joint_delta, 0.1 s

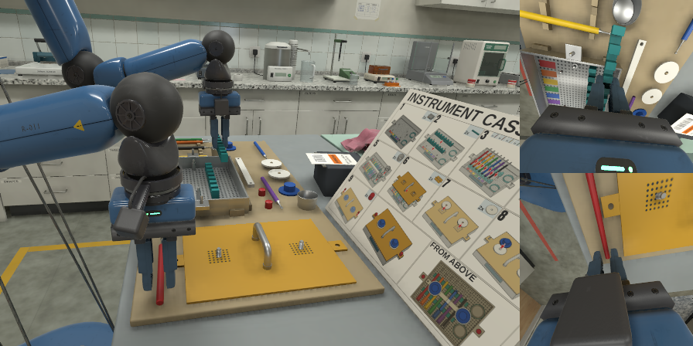R joints 23 -6 112 0 -105 -113, 367 -339 48, 0 0 -100, 100 0 0, 18. L joints -15 13 97 -1 -108 -75, 503 105 92, 3 0 -100, 100 1 3, 15. Torso joints 782. Base. Camera 395 -731 355, 23 90 -38, 97 -23 6

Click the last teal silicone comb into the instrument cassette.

L443465555506471559486 B500500500
